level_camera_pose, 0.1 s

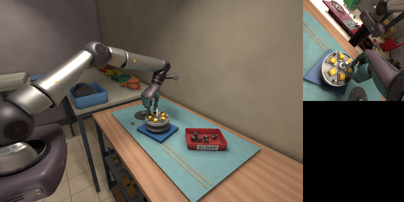R -9 372 725, 0 100 0, -68 0 -74, 11, tips 15 28 124, 15 66 125, 6 43 74, -10 40 66, -21 40 59. Base. Camera 502, -1 41 91, 100 3 0
R498593431500600500432500426011t500500500i500500500m500500500r500500500l500500500 B500500500

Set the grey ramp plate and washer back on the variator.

R498592431500600500434500425012t500498500i499501500
